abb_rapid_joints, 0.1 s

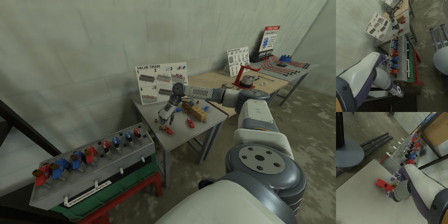R joints 68 72 -76 93 119 -72 -78, 476 -349 52, 0 0 -100, 0 100 0, 20, tips 15 22 125, 15 71 125, 6 43 74, -10 40 66, -21 39 60. L joints 64 63 -20 112 113 -102 -17, 410 285 320, 1 0 -100, -34 94 0, 96, tips 15 12 123, 21 -106 124, 4 -106 125, -13 -107 122, -28 -104 102. Torso joints 629. Base. Head -40 40. Camera 115 -54 550, 59 -49 -65, -64 -77 0
T_ROB_R: MoveAbsJ [67.6,72.3,-75.6,92.8,119.0,-72.5,-77.8], vmax, fine, tool0;
T_ROB_R: g_MoveTo 20.3;
T_ROB_R: Set_thumb [14.9,22.2,124.5];
T_ROB_R: Set_index [15.4,71.4,125.3];
T_ROB_R: Set_middle [6.4,43.4,74.2];
T_ROB_R: Set_ring [-9.9,40.1,65.9];
T_ROB_R: Set_little [-21.4,38.9,59.7];
T_ROB_L: MoveAbsJ [64.2,63.5,-19.8,112.3,112.6,-102.2,-17.2], vmax, fine, tool0;
T_ROB_L: g_MoveTo 96.0;
T_ROB_L: Set_thumb [15.0,12.0,123.1];
T_ROB_L: Set_index [21.1,-105.7,124.2];
T_ROB_L: Set_middle [4.0,-106.2,125.3];
T_ROB_L: Set_ring [-12.5,-106.9,121.5];
T_ROB_L: Set_little [-28.1,-104.4,102.2];
Set_torso [628.9];
Set_base [0.0,0.0,0.0];
Set_head [-39.8,40.2];

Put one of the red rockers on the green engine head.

T_ROB_R: MoveAbsJ [67.1,72.2,-75.7,92.7,118.9,-72.0,-78.1], vmax, fine, tool0;
T_ROB_R: g_MoveTo 20.7;
T_ROB_R: Set_thumb [15.0,22.0,124.5];
T_ROB_R: Set_index [15.4,71.5,125.2];
T_ROB_R: Set_middle [6.3,43.6,73.6];
T_ROB_R: Set_ring [-9.9,40.0,65.9];
T_ROB_R: Set_little [-21.2,38.9,59.8];
Set_base [0.0,-0.2,0.0];
